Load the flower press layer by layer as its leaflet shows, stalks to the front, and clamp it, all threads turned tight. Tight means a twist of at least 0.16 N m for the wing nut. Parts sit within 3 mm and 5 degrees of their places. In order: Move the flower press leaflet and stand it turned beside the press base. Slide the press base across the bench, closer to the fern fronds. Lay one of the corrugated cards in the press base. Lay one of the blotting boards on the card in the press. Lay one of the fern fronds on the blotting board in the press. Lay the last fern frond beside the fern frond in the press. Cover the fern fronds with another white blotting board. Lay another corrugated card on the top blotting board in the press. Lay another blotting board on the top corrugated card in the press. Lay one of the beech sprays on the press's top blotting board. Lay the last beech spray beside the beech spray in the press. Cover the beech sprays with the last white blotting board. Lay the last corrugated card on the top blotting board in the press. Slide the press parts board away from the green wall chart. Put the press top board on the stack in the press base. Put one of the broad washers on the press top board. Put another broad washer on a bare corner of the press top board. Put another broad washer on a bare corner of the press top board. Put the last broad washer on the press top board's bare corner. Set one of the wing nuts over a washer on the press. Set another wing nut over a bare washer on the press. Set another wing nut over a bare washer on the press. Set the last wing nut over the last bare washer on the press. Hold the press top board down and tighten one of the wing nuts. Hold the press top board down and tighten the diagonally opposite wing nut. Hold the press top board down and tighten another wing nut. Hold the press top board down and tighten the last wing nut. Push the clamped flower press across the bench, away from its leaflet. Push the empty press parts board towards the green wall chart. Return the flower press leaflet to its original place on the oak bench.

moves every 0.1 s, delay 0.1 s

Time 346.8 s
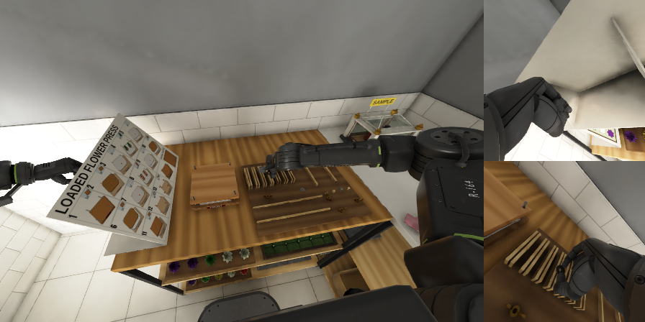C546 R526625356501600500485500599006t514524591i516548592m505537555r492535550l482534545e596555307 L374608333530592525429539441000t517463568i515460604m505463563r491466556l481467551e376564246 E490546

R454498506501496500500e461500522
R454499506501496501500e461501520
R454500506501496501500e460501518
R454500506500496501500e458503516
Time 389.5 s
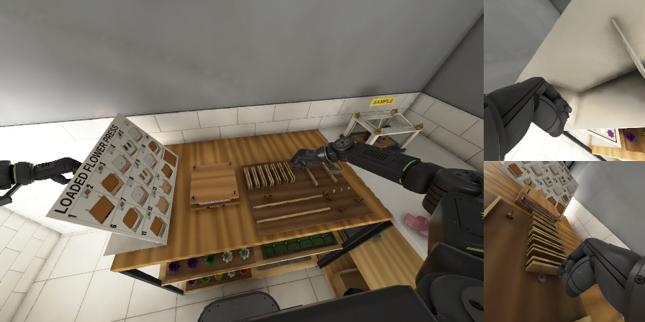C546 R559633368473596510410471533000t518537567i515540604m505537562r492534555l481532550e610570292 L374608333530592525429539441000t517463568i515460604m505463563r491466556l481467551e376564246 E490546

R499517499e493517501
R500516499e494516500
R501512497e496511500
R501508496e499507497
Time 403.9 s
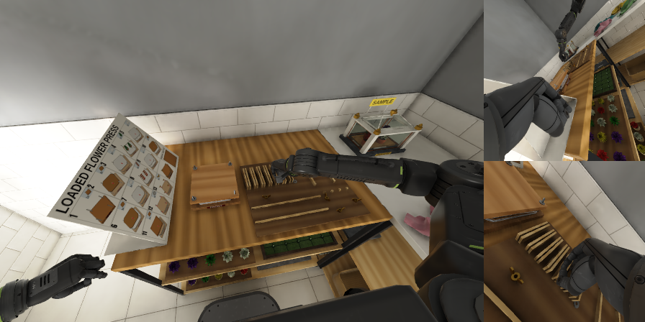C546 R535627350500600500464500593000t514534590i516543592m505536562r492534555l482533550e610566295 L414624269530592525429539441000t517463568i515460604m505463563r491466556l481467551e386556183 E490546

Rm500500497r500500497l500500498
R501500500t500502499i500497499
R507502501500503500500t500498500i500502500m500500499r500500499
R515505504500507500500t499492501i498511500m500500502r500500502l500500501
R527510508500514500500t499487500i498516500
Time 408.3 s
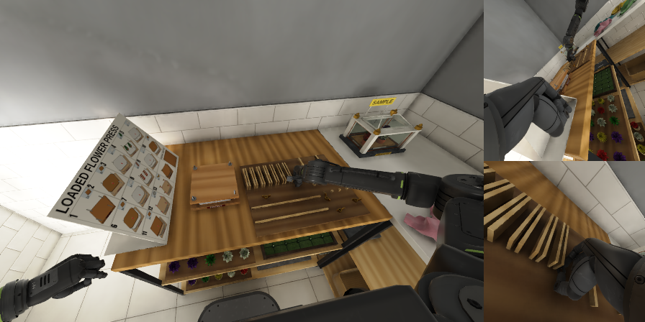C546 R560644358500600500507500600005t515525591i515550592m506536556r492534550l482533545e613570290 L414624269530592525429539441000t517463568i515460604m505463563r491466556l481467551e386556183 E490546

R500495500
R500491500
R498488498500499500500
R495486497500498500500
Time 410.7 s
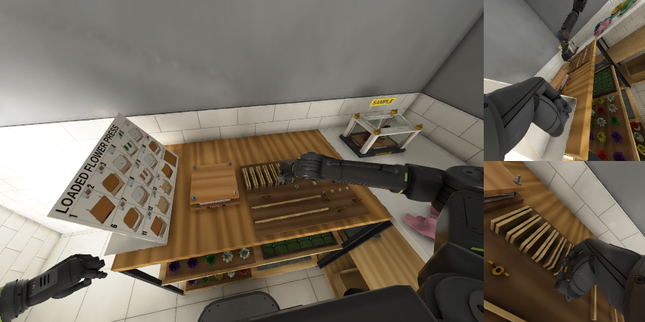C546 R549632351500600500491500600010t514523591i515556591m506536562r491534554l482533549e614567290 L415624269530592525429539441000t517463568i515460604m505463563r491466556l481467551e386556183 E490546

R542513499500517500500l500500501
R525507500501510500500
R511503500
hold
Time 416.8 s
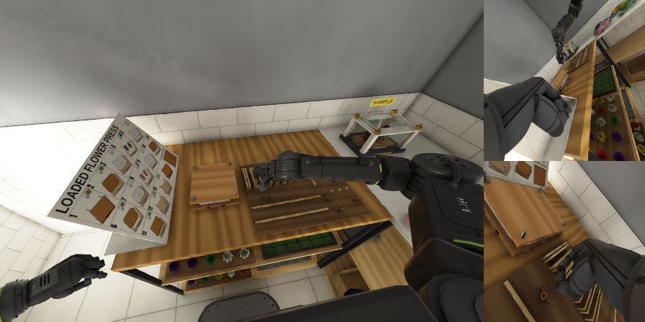C546 R516625341501600500449501586005t514526590i515551592m506537556r492534550l482534545e600569304 L415624269530592525429539441000t517463568i515460604m505463563r491466556l481467551e386556183 E490546

R471501492500488500500e481500514
R471501492500488501500e481500513
R471500493500489501500
R473501493500489501500i501497498
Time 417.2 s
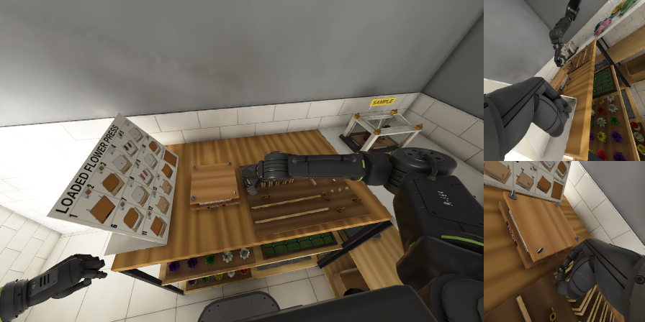C546 R505626338501600500436501577005t515526591i515550592m506537556r492535549l482534545e593569308 L415624269530592525429539441000t517463568i515460604m505463563r491466556l481467551e386556183 E490546

R476502494500490500500m500500501r500500501l500500501
R481502494500492500500
R486502496500494500500
R492502497
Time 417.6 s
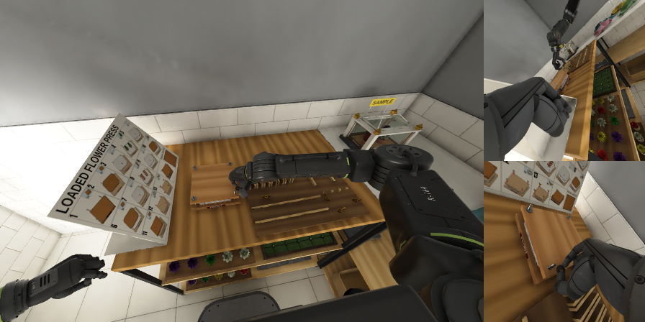C546 R497626337501600500428501569005t515526591i515550592m506537557r492535550l482534546e587570311 L415624269530592525429539441000t517463568i515460604m505463563r491466556l481467551e386556183 E490546

R496502498500498501500
hold
hold
hold
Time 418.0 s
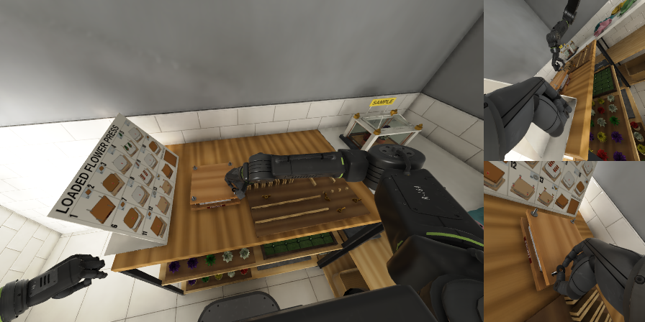C546 R495627336500600499426501567005t515526591i515550592m506537557r492535550l482534546e586570312 L415624269530592525429539441000t517463568i515460604m505463563r491466556l481467551e386556183 E490546

hold
hold
hold
R502500500
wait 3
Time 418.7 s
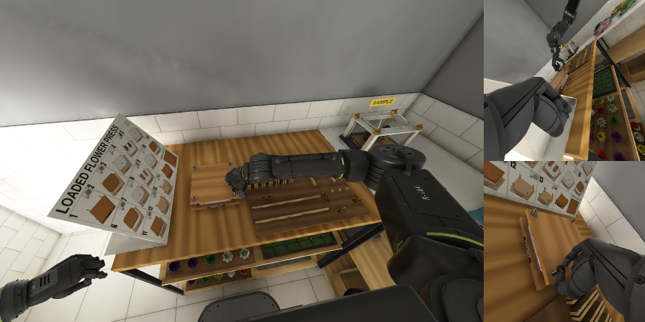C546 R495627336500600499426501567005t515526591i515550592m506537557r492535550l482534546e587570311 L415624269530592525429539441000t517463568i515460604m505463563r491466556l481467551e386556183 E490546

R501500499
R502502499
R502503499
R501503499
R501503499
R501503499
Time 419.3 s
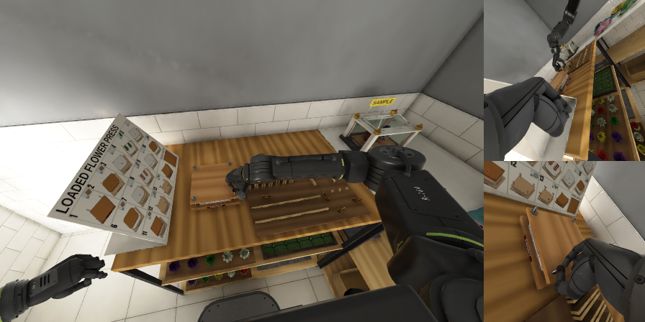C546 R495628336500600499426501567005t515526591i515550592m506537557r492535550l482534546e587571311 L415624269530592525429539441000t517463568i515460604m505463563r491466556l481467551e386556183 E490546

R501504500
R501505500
R501505499
R501505499
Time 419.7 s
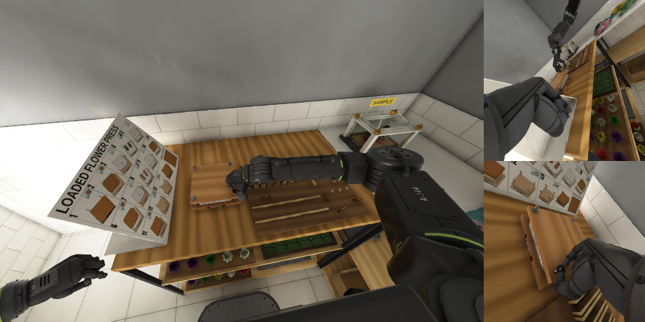C546 R495630336500600499426501567005t515526591i515550592m506537557r492535550l482534546e587572311 L415624269530592525429539441000t517463568i515460604m505463563r491466556l481467551e386556183 E490546

R501505499
R501504499
R501503499
hold
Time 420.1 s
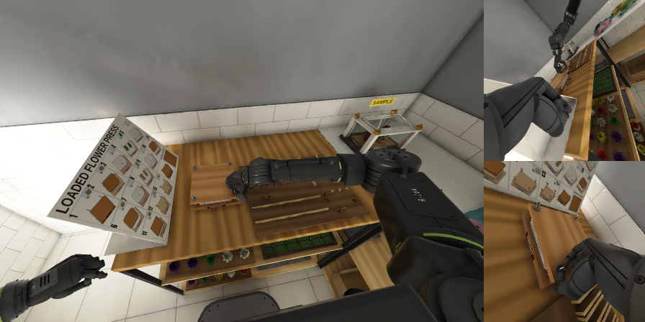C546 R495632336500600499426501567005t515526591i515550592m506537557r492535550l482534546e586573311 L415624269530592525429539441000t517463568i515460604m505463563r491466556l481467551e386556183 E490546

hold
R501499500
hold
Rt500503499i500498499
Rt500501500i500499500
Rt500499500i500501500
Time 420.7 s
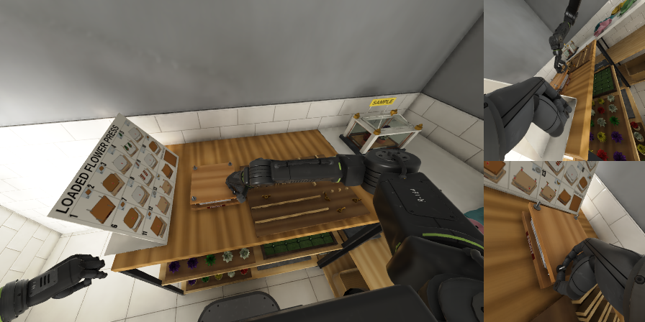C546 R495632336500600499426501567005t515526591i515550592m506537557r492535550l482534546e586573311 L415624269530592525429539441000t517463568i515460604m505463563r491466556l481467551e386556183 E490546

Rt500498500i500502500
Rt500497500i500503500
Rt499495500i499507500m500500502r500500502l500500501
Rt499497500m500499504
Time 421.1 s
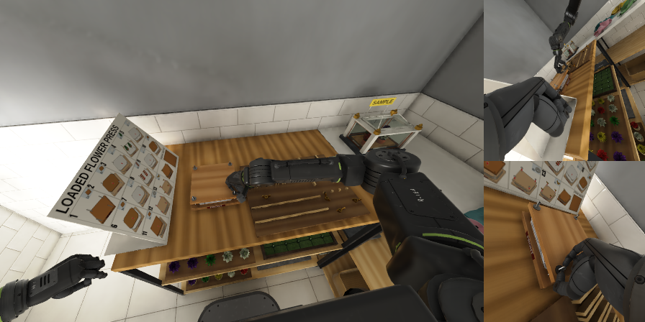C546 R495632336500600499426501567009t515523591i515552592m506537557r492535550l482534546e586573311 L415624269530592525429539441000t517463568i515460604m505463563r491466556l481467551e386556183 E490546

Rm500499504l500500501
Rm500500503r500500502l500500501
Rl500500501
Rm500500501l500500501
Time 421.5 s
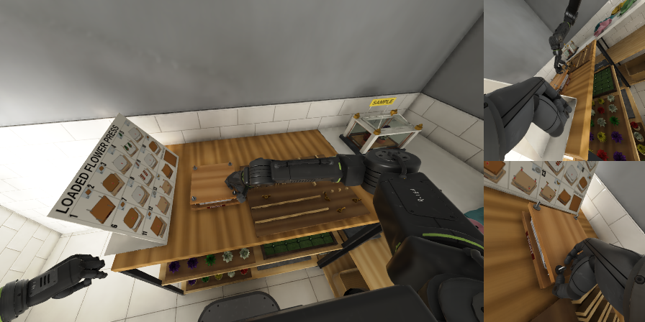C546 R495632336500600499426501567013t514521591i514558592m506536562r492535554l481534548e586573311 L415624269530592525429539441000t517463568i515460604m505463563r491466556l481467551e386556183 E490546

Rr500500501l500500501
Rr500499502l501499502
Rl501499502
R501499499
R501497499
R501494499
R500488499
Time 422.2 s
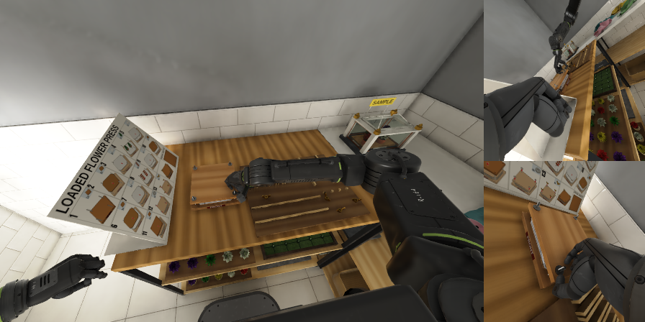C546 R495631336500600499426501567013t514521591i514558592m506536562r492534555l482533550e586573311 L415624269530592525429539441000t517463568i515460604m505463563r491466556l481467551e386556183 E490546

R500483499
R500482499
R501485499
R501491500
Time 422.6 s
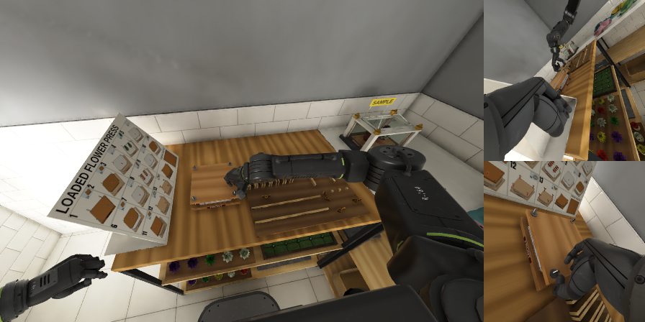C546 R495626336500600500426500567013t514521591i514558592m506536562r492534555l482533550e587570311 L415624269530592525429539441000t517463568i515460604m505463563r491466556l481467551e386556183 E490546

hold
hold
R501499499
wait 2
Rt500498503i499503504
Rt500490510i498513511
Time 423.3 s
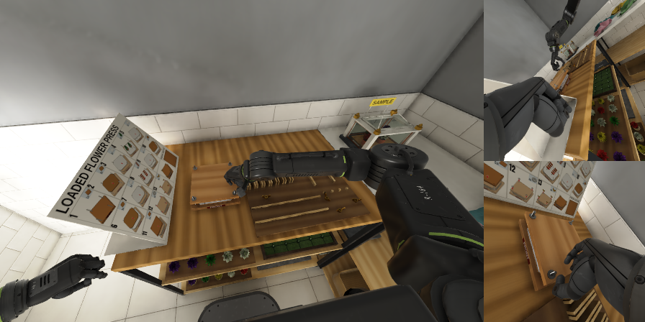C546 R495625336500600499426501567014t514521592i514558593m506536562r492534555l482533550e587570312 L415624269530592525429539441000t517463568i515460604m505463563r491466556l481467551e386556183 E490546

Rt501478513i498524512
Rt501474509i500524507
Rt499478503i500518501
Rt498488499
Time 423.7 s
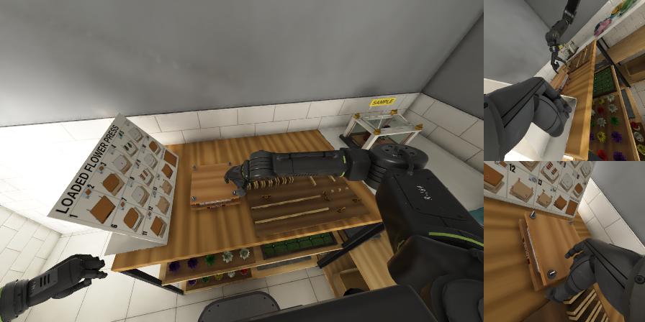C546 R495625336500600499426501567054t515494604i513586604m506536562r492534555l482533550e587570311 L415624269530592525429539441000t517463568i515460604m505463563r491466556l481467551e386556183 E490546

hold
hold
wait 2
R511500499500502500500t500509502i500491502e507496497
R523501499500505500500t500515502i500485502
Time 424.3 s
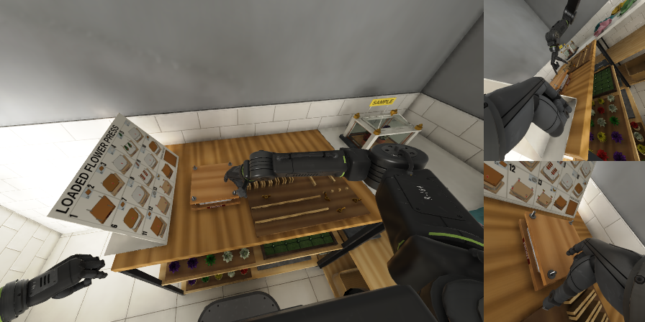C546 R496625336500600499426501568058t513491604i512587604m506536562r492534555l482533550e588569311 L415624269530592525429539441000t517463568i515460604m505463563r491466556l481467551e386556183 E490546

R544502498500510500500t500515501i500484501
R562503497500513500500t500511500i500489500
R575504496500516500500t500508500i500489500
R581504496500518500500t500511500i500488500
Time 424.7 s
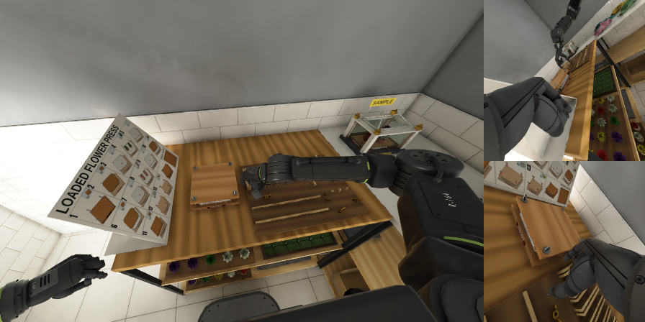C546 R515626336500600500437500578033t513507605i512570605m506536562r492534555l482533550e603568301 L415624269530592525429539441000t517463568i515460604m505463563r491466556l481467551e386556183 E490546

R583504496500518500500t500511500i500488500
R584505497500518499500i501487500
R585505496500518499500t499509500i500494500
R585505497500519499500t499510500i500494500
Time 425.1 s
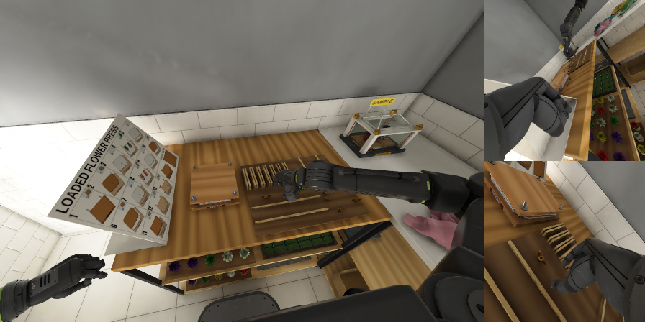C546 R545628335500600500456500590015t513518605i513555606m506536562r492534555l482533550e620564281 L414624269530592525429539441000t517463568i515460604m505463563r491466556l481467551e385556183 E490546

R584505496500519500500t500505499i500494499r500500499
R584504496500519500500i500497500r500499500
R584504496500519499500t500502499i500498499
R583504497500518499500t500502500i500501500
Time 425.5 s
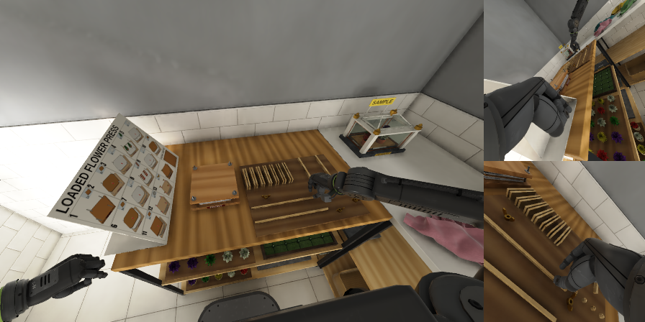C546 R575630334499600500478500598007t513524604i513551605m506536562r492533555l482533550e628556261 L414624269530592525429539441000t517463568i515460604m505463563r491466556l481467551e385556183 E490546

R580504497500518499500
R575504497500516499500r500501500e504492470
R559503497500513500500t500501500e502497479
R542502498500509500500e501500486
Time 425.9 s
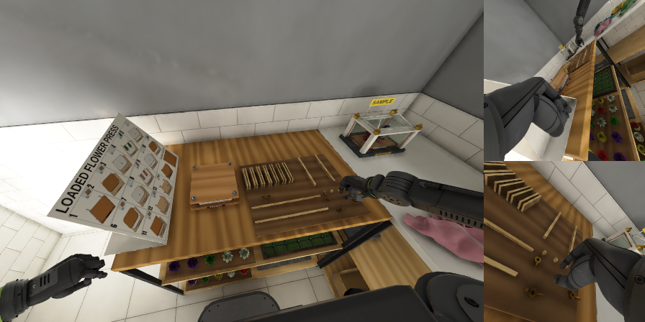C546 R602631334500600500498500600005t513526604i513552605m506536562r492534555l482533550e630552250 L414623269530592525429539441000t517463568i515460604m505463563r491466556l481467551e385556183 E490546

R523501499
R509500499500502499500
R501499500500501499500
hold
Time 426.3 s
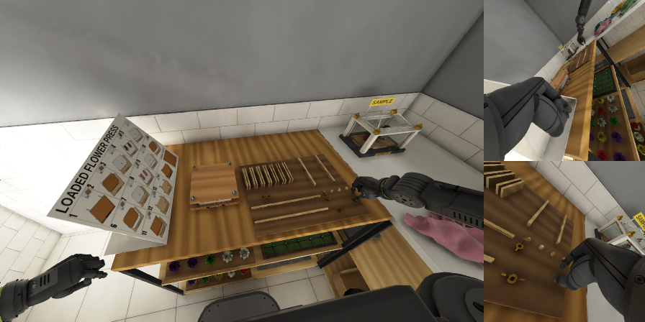C546 R607631333500600500503500600005t513526604i513552605m506536562r492534555l482533550e630552248 L414624269530592525429539441000t517463568i515460604m505463563r491466556l481467551e385556183 E490546

hold
R492500494500496500500
R483500488500491500500
R469500480500484500500
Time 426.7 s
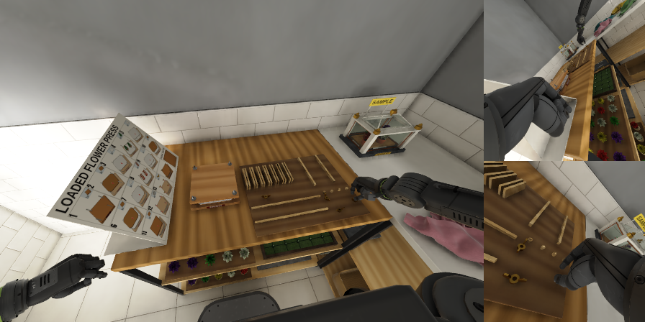C546 R605631332500600500499500600005t513526604i513552605m506536562r492534555l482533550e630552247 L414623269530592525429539441000t517463568i515460604m505463563r491466556l481467551e385556183 E490546

R461500474500479500500
R462500475500480500500
R470500480500484501500
R483500488
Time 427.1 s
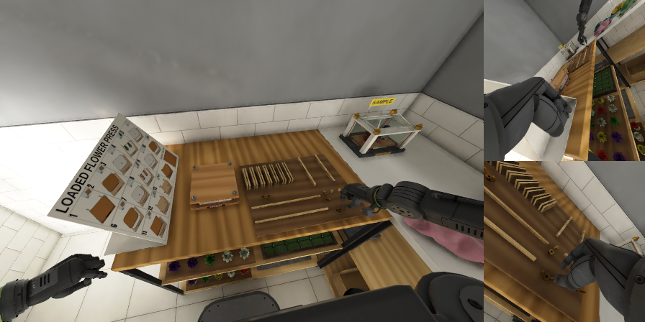C546 R592631324501600500476500597005t513526604i513552605m506536562r492534555l482533550e630550245 L414624269530592525429539441000t517463568i515460604m505463563r491466556l481467551e385556183 E490546

hold
hold
hold
hold
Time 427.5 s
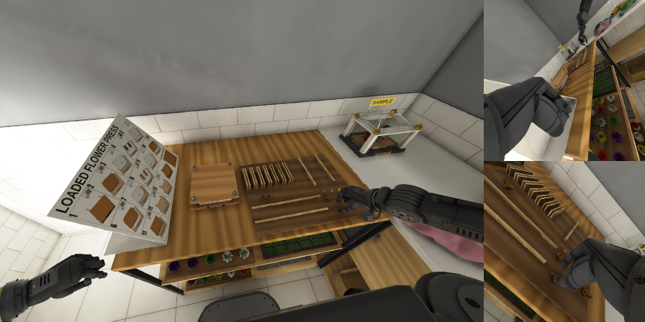C546 R591631322500600500473500596005t513526604i513552605m506536562r492534555l482533550e630549245 L414624269530592525429539441000t517463568i515460604m505463563r491466556l481467551e385556183 E490546

hold
hold
R499500500
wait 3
R499506500500498499500
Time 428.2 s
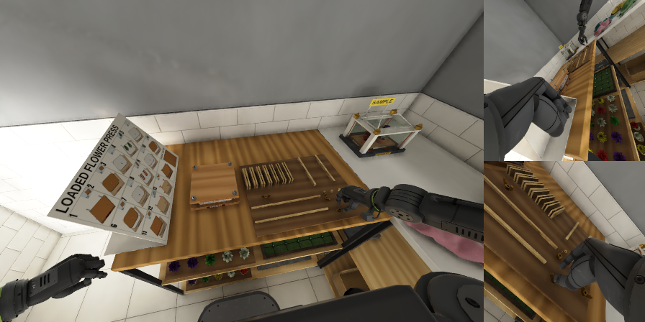C546 R590631322500600500473500596005t513527604i513552605m506536562r492534555l482533550e630550245 L414624269530592525429539441000t517463568i515460604m505463563r491466556l481467551e385556183 E490546

R499512500
R500516500500498500500
R500515500
R500512500500499500500
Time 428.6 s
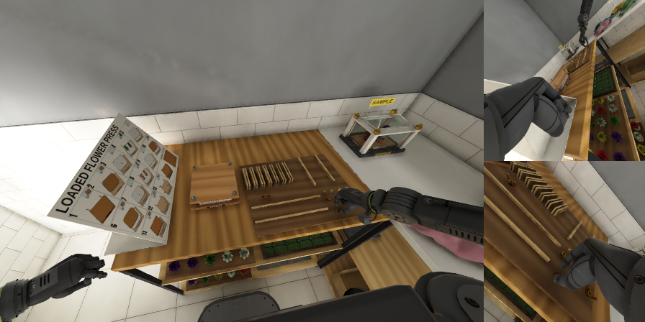C546 R590636323500600500471500596005t513526604i513552605m506536562r492534555l482533550e630551248 L414624269530592525429539441000t517463568i515460604m505463563r491466556l481467551e385556183 E490546

R500509499
hold
R500502500
hold
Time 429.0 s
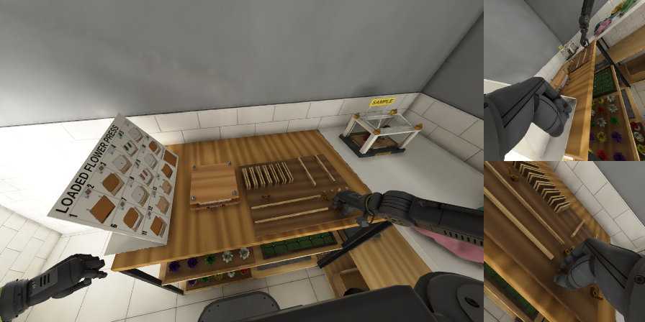C546 R590639323500600500470500595005t513526604i513552605m506536562r492534555l482533550e630552249 L414624269530592525429539441000t517463568i515460604m505463563r491466556l481467551e385556183 E490546

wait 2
Rt500504500i500496500
hold
Rt500504500i501495500
Rt500504500i501495500
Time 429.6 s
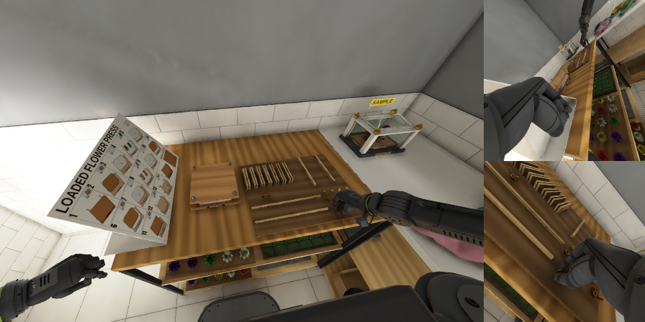C546 R590639323500600500470500595000t513530604i513548605m506536562r492534555l482533550e630552249 L414624269530592525429539441000t517463568i515460604m505463563r491466556l481467551e385556183 E490546

Rt500504500i501495500
Rt500504500i500495500
Rt500501499i500498499
Rt500505498i501494497r500500499
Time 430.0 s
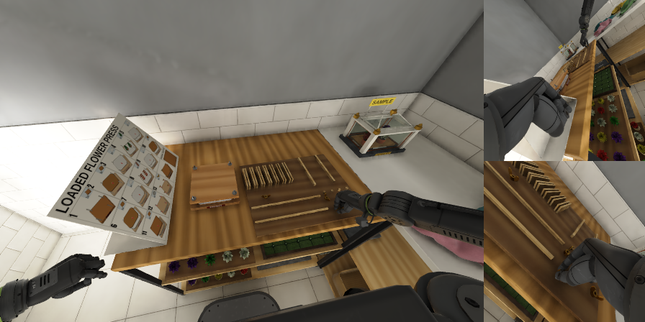C546 R590639323500600500470500595000t513532605i514544606m506536562r492534555l482533550e630552249 L414624269530592525429539441000t517463568i515460604m505463563r491466556l481467551e385556183 E490546

Rt501511496i502490496m500500497r500500497l500500498
Rt502514495i502491496
Ri501493497l501500498
Ri501494497m500500497r500500498l501500498
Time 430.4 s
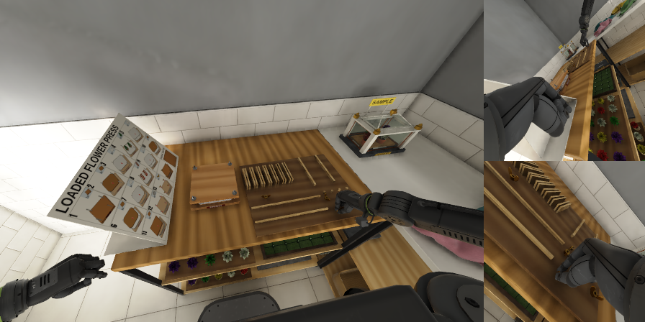C546 R590639323500600500470500595000t512531605i515541605m506536559r492534553l482533548e630552249 L414624269530592525429539441000t517463568i515460604m505463563r491466556l481467551e385556183 E490546

Rt502513496i500494497r500500498
R500498499i501494497m500500497r500500498l500500498
R500496499
R500493499t503513495i501494497m500500497r500500498l500500498
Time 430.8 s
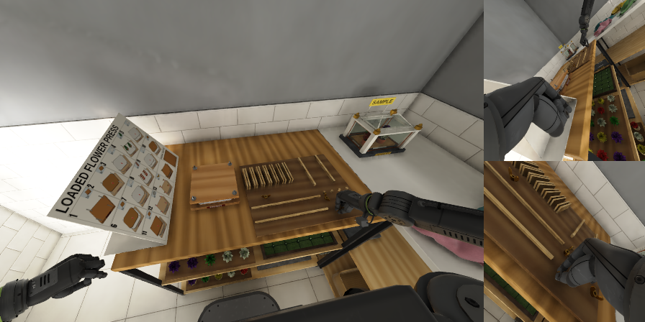C546 R590638323500600500470500595000t512531605i515541605m506536556r492534551l482533546e630552248 L414624269530592525429539441000t517463568i515460604m505463563r491466556l481467551e385556183 E490546

R497490501
R492486502500498500500
R483483505500497500500i501494497m500501499r500501498l500501499
R473482508500495500500
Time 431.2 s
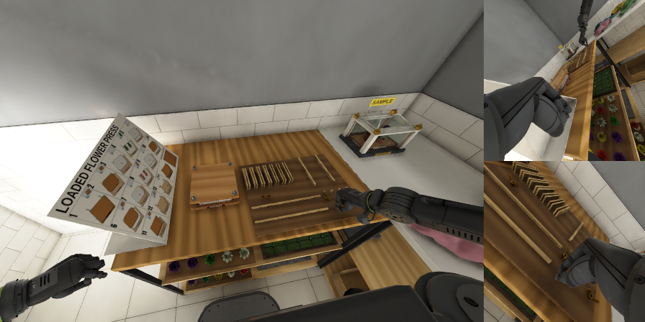C546 R587634323500600500468500595000t512531604i514541605m506537554r492534549l482533544e630551248 L414624269530592525429539441000t517463568i515460604m505463563r491466556l481467551e385556183 E490546

R462482511500493500500
R452482513500491500500
R445482515500490500500i501495497r499501499l500501499
R442482516500490500500
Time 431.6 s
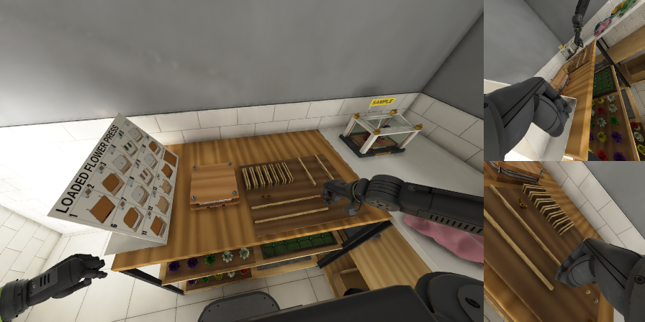C546 R572627328501600500459501591000t512531604i514541605m506537553r492535548l482534543e629554257 L414624269530592525429539441000t517463568i515460604m505463563r491466556l481467551e385556183 E490546

R442482517500489501500
R442482517500489501500
R441483516501489501500e480511551
R441483516501489500500e476509552
